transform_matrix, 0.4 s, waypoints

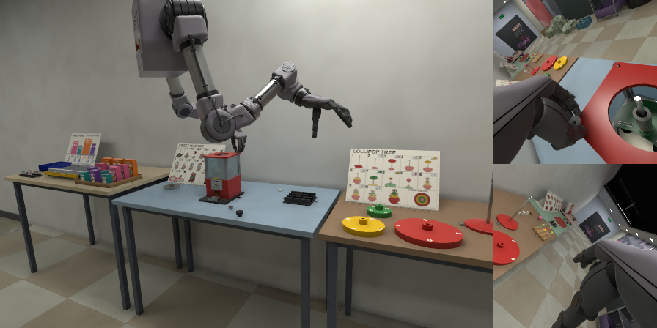R 479 -353 434, 5 -39 -92, 70 -64 31, 96, tips 15 -12 123, 26 105 124, 5 106 125, -16 106 122, -40 102 103. L 439 435 268, 0 1 -100, -26 97 1, 14, tips 16 -33 124, 22 -61 124, 5 -63 124, -12 -43 56, -28 -41 51. Base. Camera -170 -1156 524, 38 91 -20, 92 -39 -4
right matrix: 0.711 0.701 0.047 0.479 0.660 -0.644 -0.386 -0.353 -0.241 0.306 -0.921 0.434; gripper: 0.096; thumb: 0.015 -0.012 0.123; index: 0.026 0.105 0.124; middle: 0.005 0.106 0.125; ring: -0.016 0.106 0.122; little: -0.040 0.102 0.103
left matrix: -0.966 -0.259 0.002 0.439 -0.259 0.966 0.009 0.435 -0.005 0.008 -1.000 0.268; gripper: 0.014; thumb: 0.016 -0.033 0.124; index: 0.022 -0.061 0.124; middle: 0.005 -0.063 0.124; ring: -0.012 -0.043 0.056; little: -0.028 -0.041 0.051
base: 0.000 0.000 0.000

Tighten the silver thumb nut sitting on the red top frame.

right matrix: 0.711 0.702 0.047 0.480 0.661 -0.644 -0.385 -0.354 -0.240 0.305 -0.922 0.434
left matrix: -0.928 0.372 0.001 0.442 0.372 0.928 0.004 0.435 0.001 0.004 -1.000 0.268; gripper: 0.000; thumb: 0.018 -0.060 0.111; index: 0.021 -0.051 0.120; middle: 0.005 -0.049 0.118; ring: -0.012 -0.042 0.056; little: -0.027 -0.040 0.051
